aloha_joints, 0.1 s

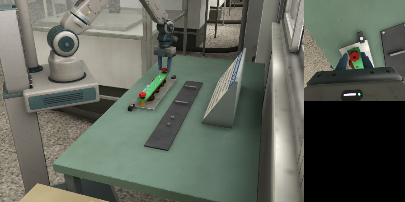R joints -6 42 5 102 -6 37 -20, 571 88 72, -1 0 -100, 56 -83 0, 43. Torso joints 594. Base. Camera -75 -1343 632, 34 84 -43, 93 -37 0
[-0.100, 0.730, 0.094, 1.772, -0.105, 0.653, -0.345, 0.39, 0.594, 0.000, 0.000, 0.000]

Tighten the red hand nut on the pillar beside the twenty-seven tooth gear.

[-0.003, 0.739, 0.223, 1.775, -0.242, 0.659, -0.734, 0.39, 0.594, 0.000, 0.000, 0.000]
